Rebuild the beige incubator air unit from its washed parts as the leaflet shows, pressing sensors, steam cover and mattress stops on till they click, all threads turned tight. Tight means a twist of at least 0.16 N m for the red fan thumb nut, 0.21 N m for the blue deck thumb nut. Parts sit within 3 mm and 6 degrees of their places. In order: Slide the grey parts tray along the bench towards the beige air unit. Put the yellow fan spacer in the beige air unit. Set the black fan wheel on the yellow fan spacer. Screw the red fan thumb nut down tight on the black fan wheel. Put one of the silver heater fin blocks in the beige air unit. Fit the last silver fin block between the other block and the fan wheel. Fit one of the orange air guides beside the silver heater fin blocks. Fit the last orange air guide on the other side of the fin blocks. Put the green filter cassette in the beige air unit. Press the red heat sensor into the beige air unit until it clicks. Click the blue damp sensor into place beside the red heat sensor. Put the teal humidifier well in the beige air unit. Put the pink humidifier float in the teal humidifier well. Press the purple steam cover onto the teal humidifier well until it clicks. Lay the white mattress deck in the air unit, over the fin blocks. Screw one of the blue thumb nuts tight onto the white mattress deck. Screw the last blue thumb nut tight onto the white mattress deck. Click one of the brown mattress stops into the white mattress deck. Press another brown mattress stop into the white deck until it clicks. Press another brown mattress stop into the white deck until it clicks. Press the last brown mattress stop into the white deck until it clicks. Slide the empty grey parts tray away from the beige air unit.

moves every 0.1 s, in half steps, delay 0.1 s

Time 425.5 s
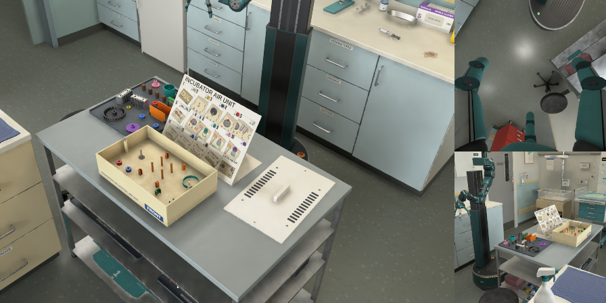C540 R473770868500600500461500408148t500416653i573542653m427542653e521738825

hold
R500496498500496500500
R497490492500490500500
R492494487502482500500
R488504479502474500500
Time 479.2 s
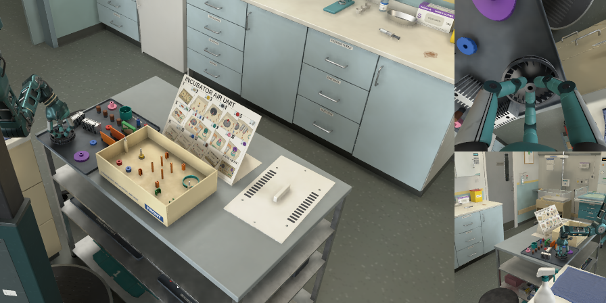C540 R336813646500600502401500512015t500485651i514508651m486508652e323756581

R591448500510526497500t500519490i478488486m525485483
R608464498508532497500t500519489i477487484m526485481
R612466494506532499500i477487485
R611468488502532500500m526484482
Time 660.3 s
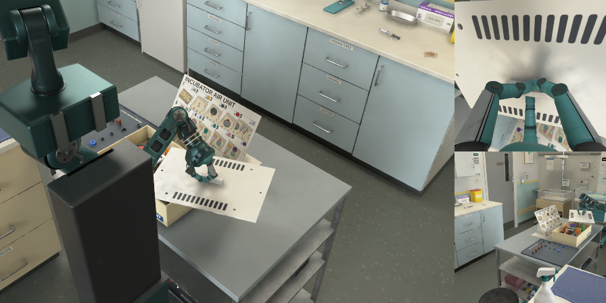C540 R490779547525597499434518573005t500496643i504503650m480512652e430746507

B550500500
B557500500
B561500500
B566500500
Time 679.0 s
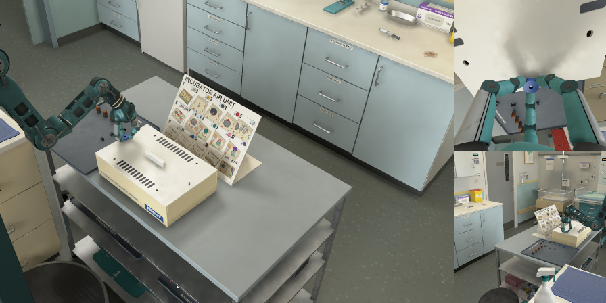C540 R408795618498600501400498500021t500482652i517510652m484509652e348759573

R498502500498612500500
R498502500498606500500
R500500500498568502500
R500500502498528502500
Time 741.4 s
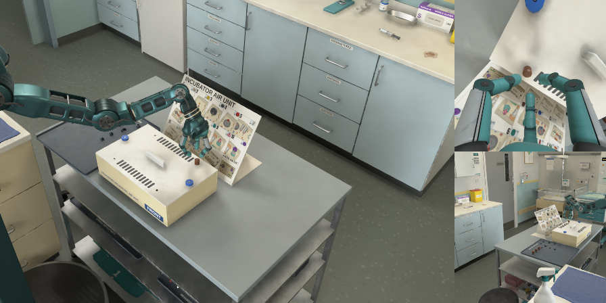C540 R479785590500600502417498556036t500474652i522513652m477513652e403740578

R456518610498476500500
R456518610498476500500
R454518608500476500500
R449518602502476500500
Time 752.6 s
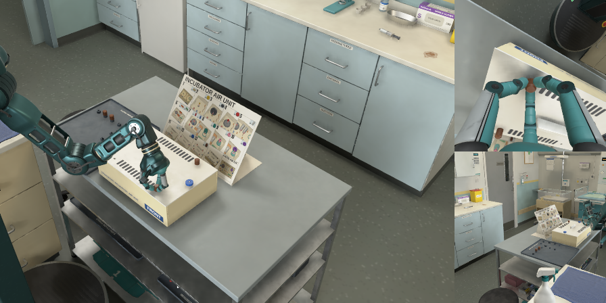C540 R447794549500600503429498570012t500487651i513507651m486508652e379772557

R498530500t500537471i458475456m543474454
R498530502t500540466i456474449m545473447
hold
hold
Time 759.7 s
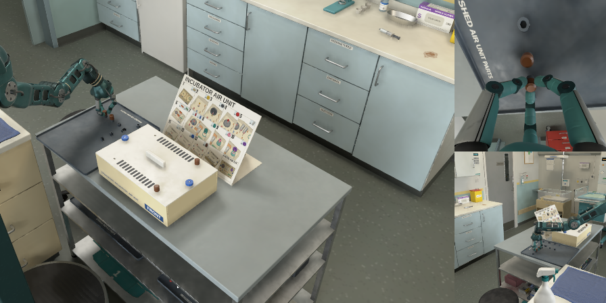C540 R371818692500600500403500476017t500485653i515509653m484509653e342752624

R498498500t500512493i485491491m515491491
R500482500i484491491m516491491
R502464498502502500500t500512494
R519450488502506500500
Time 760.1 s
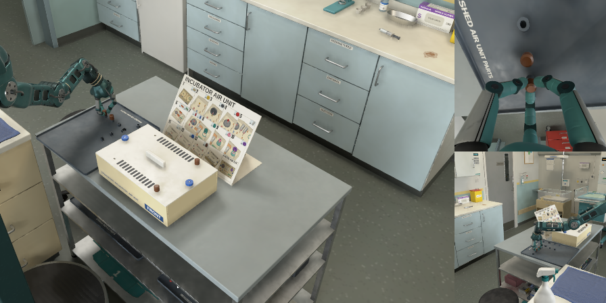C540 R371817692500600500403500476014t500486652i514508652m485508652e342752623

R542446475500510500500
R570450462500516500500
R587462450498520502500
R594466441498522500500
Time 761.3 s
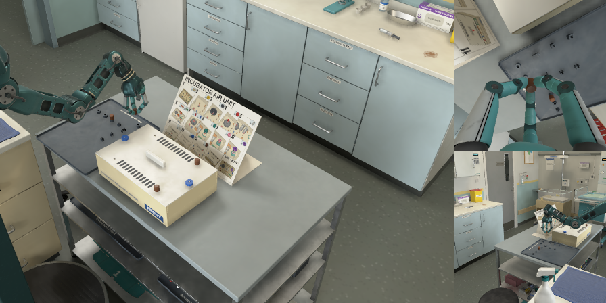C540 R414793660499600500401499515014t500487652i514508652m485508652e364758610

R567464412498522500500
R562464409498524500500
R558468409500524500500
R551492416500522500500
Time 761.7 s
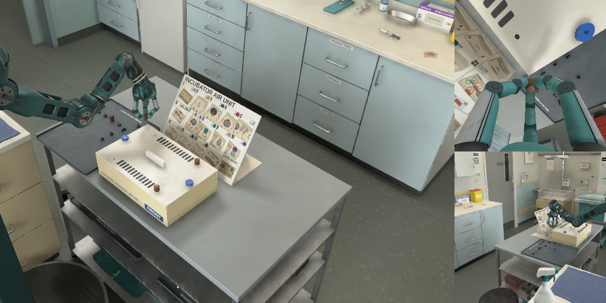C540 R429784639500600501406500533014t500487652i514508652m485508652e374758601

R542518429498518500500
R525536455
R512540481500504500500
R502528496
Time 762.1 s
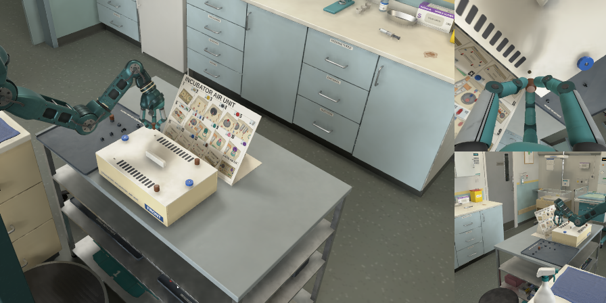C540 R436788627500600500410500543014t500487652i514508652m485508652e377761596

R500512500
R500500502498500498500
hold
hold
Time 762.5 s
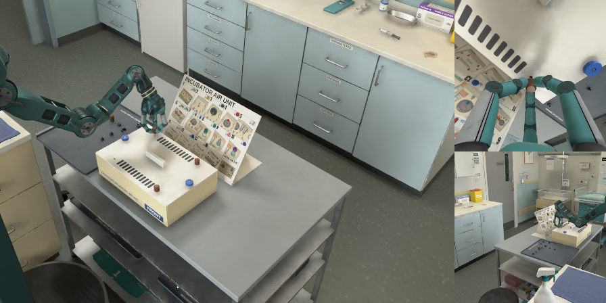C540 R437791627500600500410500543014t500487652i514508652m485508652e376762595

hold
hold
R500502498504500504500
R500504496509500507500
R502508496
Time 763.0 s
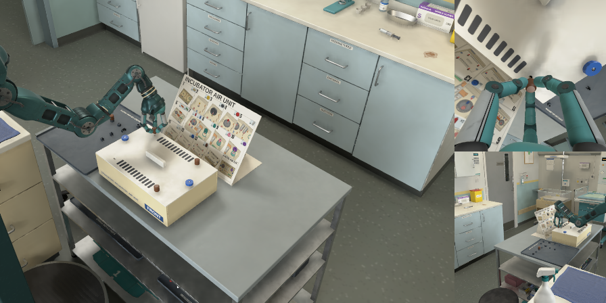C540 R436791627498600502410497543014t500487652i514508652m485508652e377762594

R500512498
R500516500
R500516500
hold
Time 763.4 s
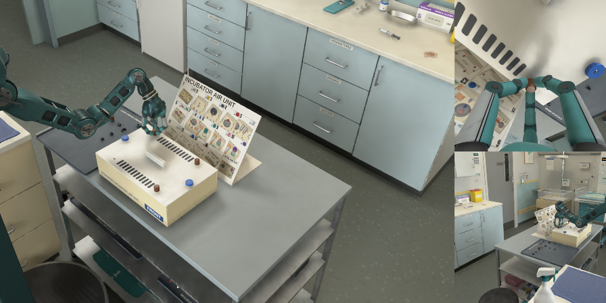C540 R437793626497600503410496543014t500486652i514508652m485508652e377762594

R498504500
hold
hold
hold
R500502500t500515491i479489486m520488487
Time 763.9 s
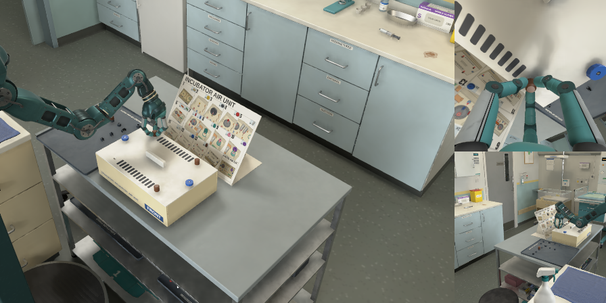C540 R437794626497600503410496543014t500486652i513508652m485508652e376763593

R500504500t500528481i465481470m535480471
R500512500t500539467i455475448m545474449
R500518502i455475448m545474448
R498524502i456475449
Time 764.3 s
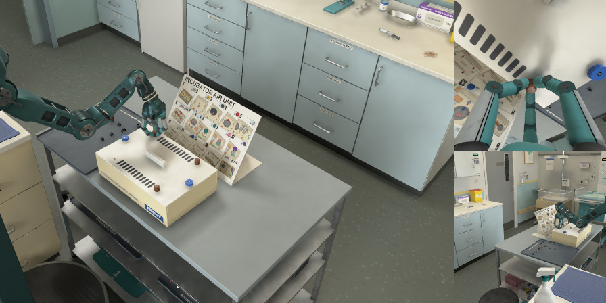C540 R437795626497600504410496543012t500488650i512507650m486508651e376763593

R498530502t500537470
R498530502i456475451
Rt500537469m545474450
hold
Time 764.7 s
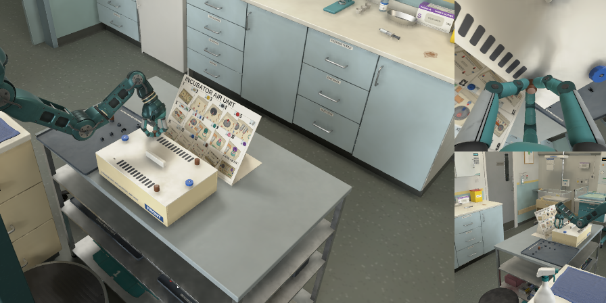C540 R437795626498600504410497543011t500489650i512507650m486508651e376763593

R496528504
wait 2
R496520504
R496510504
R496502504
R496494504
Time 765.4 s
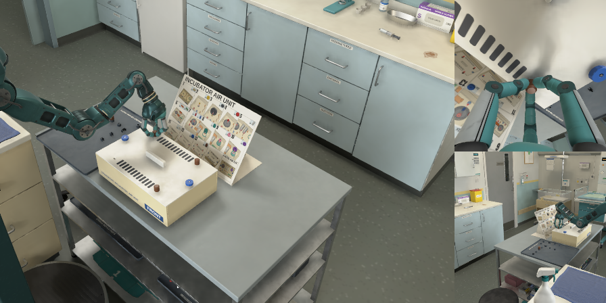C540 R437795626498600504410496543011t500489650i512507650m486508651e376763593

hold
hold
R496494504t500530478i463479465m538478465
R498492502t500511494i485491491m516491491
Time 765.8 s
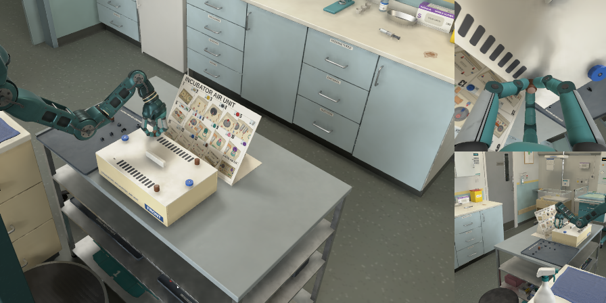C540 R437795626497600503410496543011t500489650i512507650m486508651e376763593

Rt500499500i500500501m500500501
Rt500499500i501500500m499500500
Rt500499499i501500499m499501499
R498494502t500499499i501500499m499501499
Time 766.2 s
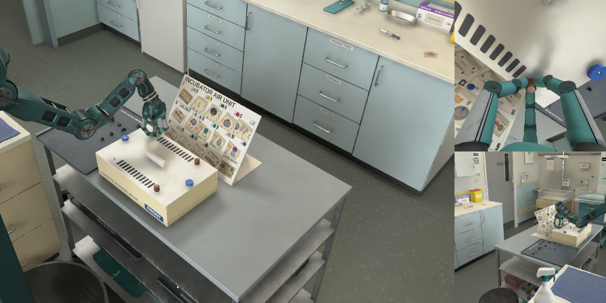C540 R437794626497600503410496543017t500485651i515509652m484509652e376763593

R498480500t500495499i504502499m496503499
R498466502t500490501i508504501m493504501
R493458511500496500500t500489501m495503501
R485464526500490500500t500494501
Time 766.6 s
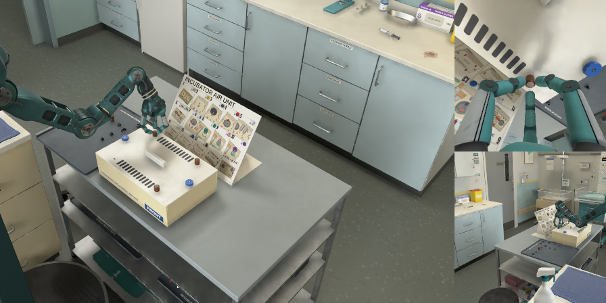C540 R436790626497600504410496543025t500480651i518510651m481511651e377762594

R468488554500480500500t500498501
R452518578498470498500
R442534591498464498500
R436536592500464498500
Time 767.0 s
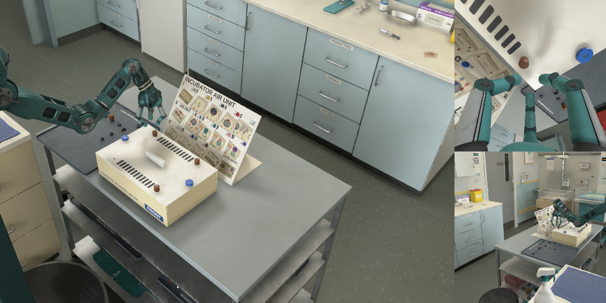C540 R431787636497600503405496531035t500474652i523513652m478513652e374760599

R433536586500464498500
R431536582500464498500
R428534580502466500500
R424534579502466500500
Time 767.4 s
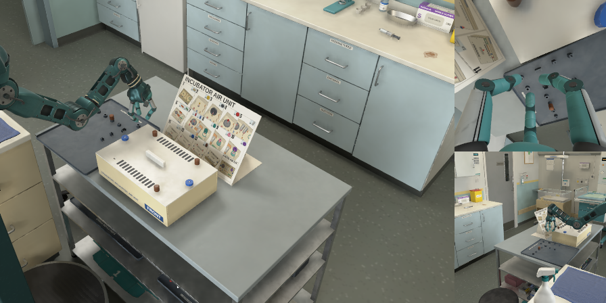C540 R417795654498600501400498506035t500474652i523513652m478513652e365762605

R422534575500466498500
R417534572500464498500
R413534568500464498500
R413534564500466498500
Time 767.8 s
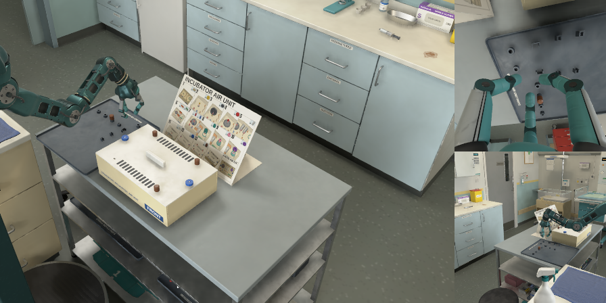C540 R399803672499600500402499478035t500474652i523513652m478513652e355762610

R416532558502468498500
R423530549502472500500
R445532534500480500500
R470530519500488500500
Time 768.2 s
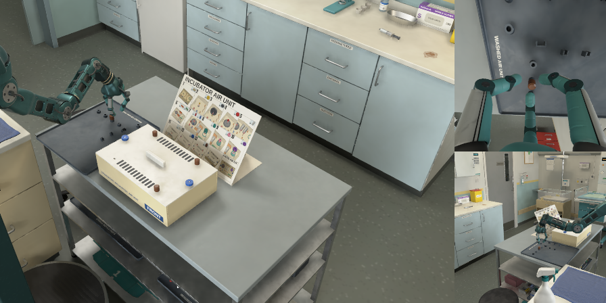C540 R384809682500600500409500459035t500474652i523513652m478513652e348762613

R489520507
hold
R500502500
hold
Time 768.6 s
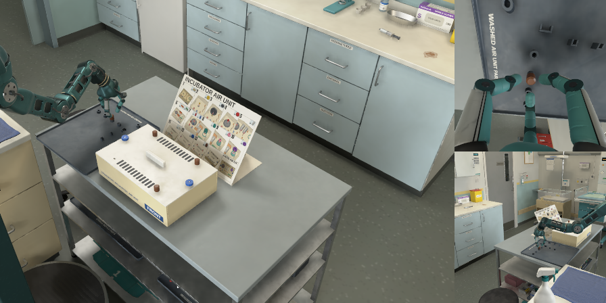C540 R380813685500600500411500454035t500474652i523513652m478513652e346762614

R500500500
hold
hold
R500516498t500502500i499499500m501499500
R500530498t500505500i497498500m503498500
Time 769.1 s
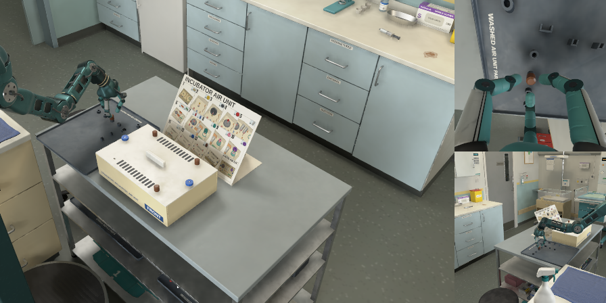C540 R380814685500600500411500454035t500474652i523513652m478513652e346762613

R500532496
R500518500t500505500i497498500m503498500
R500508500t500505500i497498500m503498500
Ri497498500m503498500
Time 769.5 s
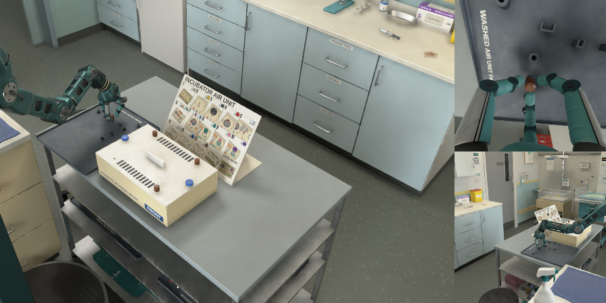C540 R380818684500600500411500454027t500480652i519511652m481511652e346763613

Rt500505500i497498500m503498500
Rt500505500i496498500m503498500
Rm503498500
Rt500499500i496498500m501499500
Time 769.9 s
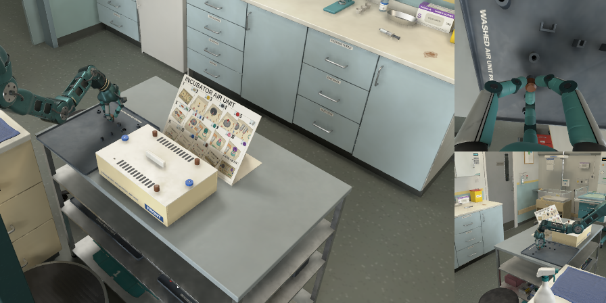C540 R380818684500600500411500454018t500485653i516509652m484509652e346763613

Rt500499500i499499500m499500500
Rt500506497i495497497m506497497
Rt500511495i490494494m511493494
R500490500i489494494m512493494e500490500
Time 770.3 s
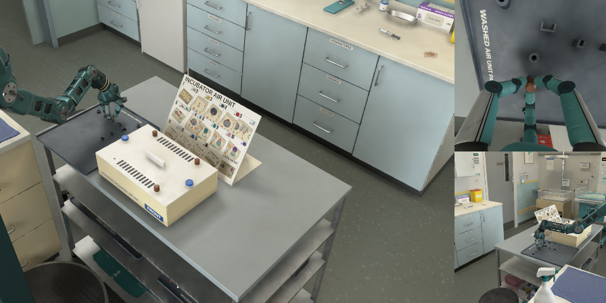C540 R380818684500600500411500454016t500485652i514508652m485509652e346763613

R500472500e500472500
R500456500e500458500
R500450498e500454500
R500452498e500454500
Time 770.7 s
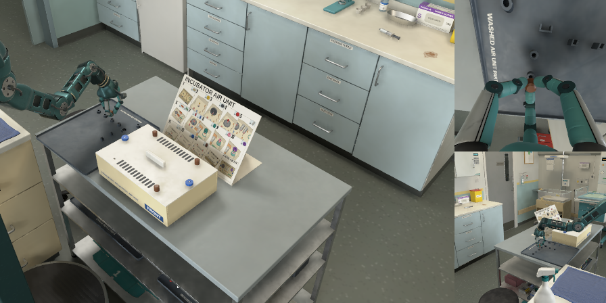C540 R380812684500600500411500454015t500486652i514508651m485508652e346758613

R500462500e500456500
R500480500e500472500
hold
hold
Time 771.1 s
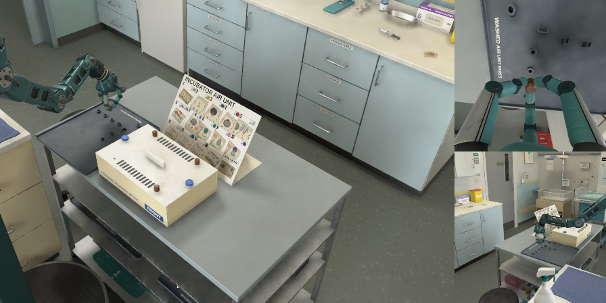C540 R380806684500600500411500454015t500486652i514508651m485508652e346750613

hold
hold
R502478498
R507456489500502500500
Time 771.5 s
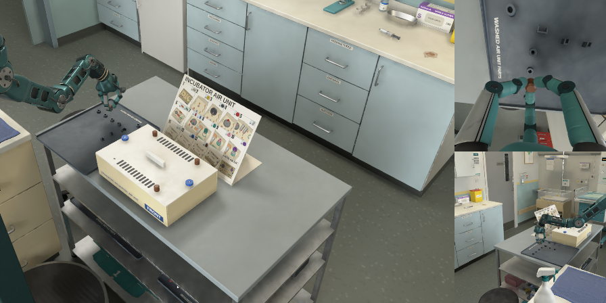C540 R380806684500600500411500454015t500486652i514508651m485508652e346750613

R524444465500508500500
R540448439500514502500
R553462418500518502500t500510496m512494494
R558476409500520500500t500511495i488493493m514493493
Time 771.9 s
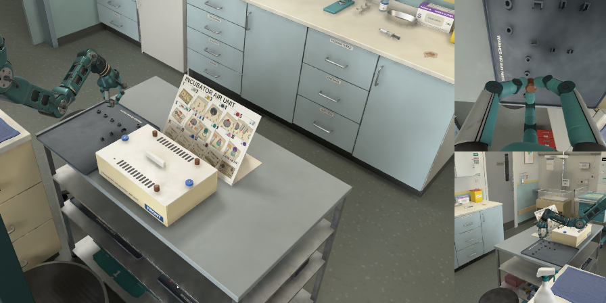C540 R385795676500600501408500460015t500486652i514508651m485508652e348753609

R559484401498522500500t500512494i486492492m515492492
R555482399498524500500t500513494i485492492m516492491
R547482396498524500500i485492492m516492491
R543482395498524500500i485492492m516492491
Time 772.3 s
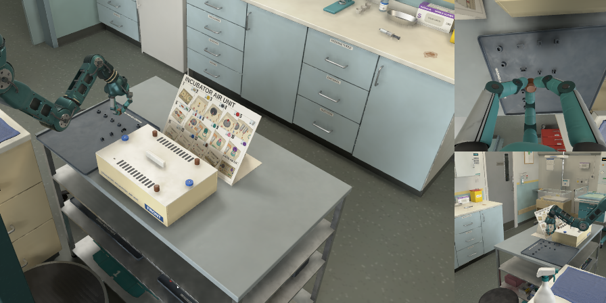C540 R397791656500600501403500476014t500486652i513508651m486508652e352759599

R536484391498524500500
R532482390498524500500i485492492m516492491
R524482389498524500500i485492492m516492491
R518480389498524500500i485492492m516492491
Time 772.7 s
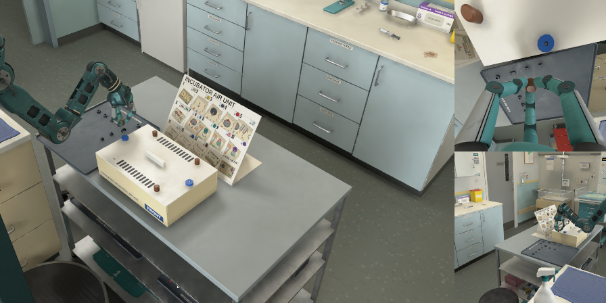C540 R404787633500600501400500492014t500487652i513508651m486508652e354765588

R509482386498526500500i485493492m516492491
R504480387498526500500i485493492m516492491
R495480386498528500500i485493492m516493491
R490484390500528500500i485493492m516493491
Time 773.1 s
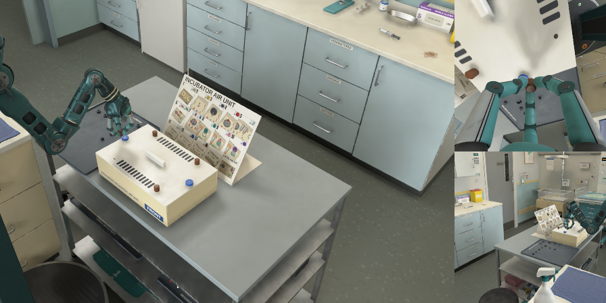C540 R405783607500600501401500513014t500487652i513508652m486508652e352769576

R487508401498524500500i485493492m516493491
R487532419498520500500i485493492m516493491
R490544451498512500500i485493492m516493491
R498542480t500509496i490496495m512496495
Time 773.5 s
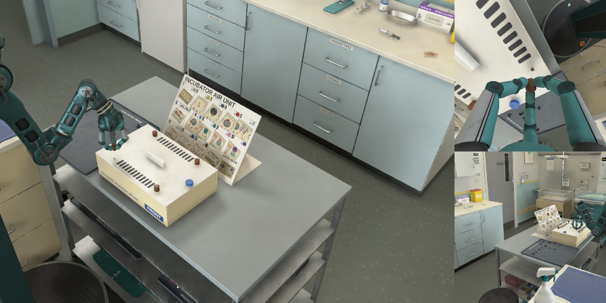C540 R403786591500600501404499527014t500486652i513508652m486508652e348772568

R502528496i490496495m512496495
Ri490496495m512496494
R500502502i490496495m512496494
Ri490496495m512496494
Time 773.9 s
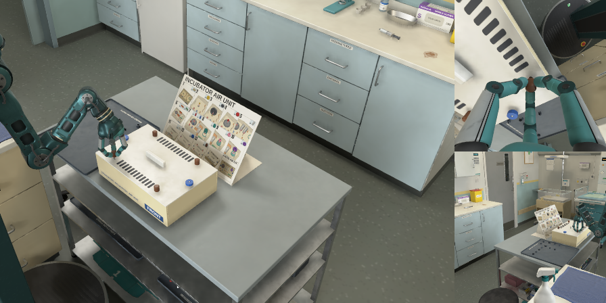C540 R403791590500600500404500527014t500486652i514508652m485508652e343773564

Ri490496495m512496494
Ri490496495m512496494
Rt500509495i490496495m512496494
Ri490496495m512496494
Ri490496495m512496494
Ri490496495m512496494
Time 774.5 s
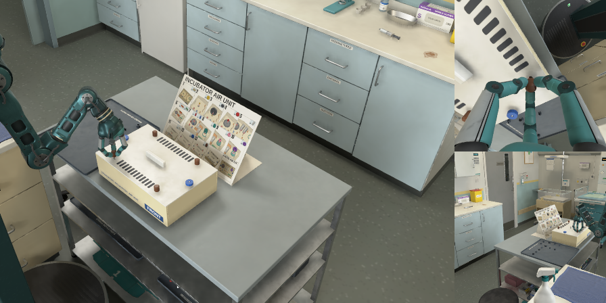C540 R403791590500600500404500527014t500486652i514508652m485508652e343773564

Ri490496495m512496495
R500502498502502500500i490496495m512496495
R500504498i490496495m512496495
R500508498502500500500i490496495m513496494
R500510500i490496495m513496494
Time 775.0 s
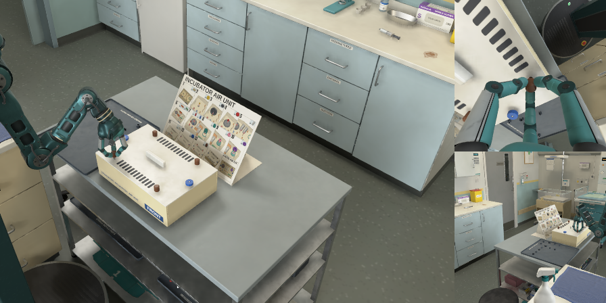C540 R403791590500600501404500528014t500486652i514508652m485508652e343773564

R500512500i490496495m513496494
R500512500i489496495m513496494
Ri489496495m513497494
R500504500i489496495m513497494
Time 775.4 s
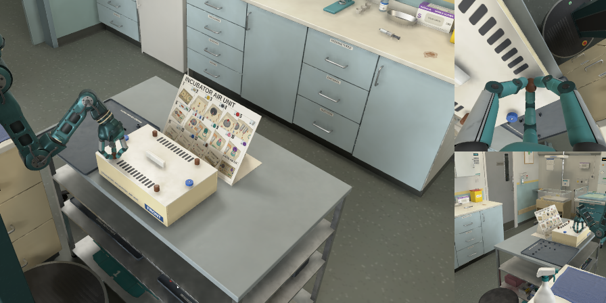C540 R403794590500600501404500528014t500486652i514508652m485508652e342774563

Ri489496495m513497494
Ri489496495m513497494
Rt500514493i484493491m519494490
R500502502t500524486i472486481m530487480
R500504502t500531478i464481469m538481468
R500512500t500533476i462480466m540480465
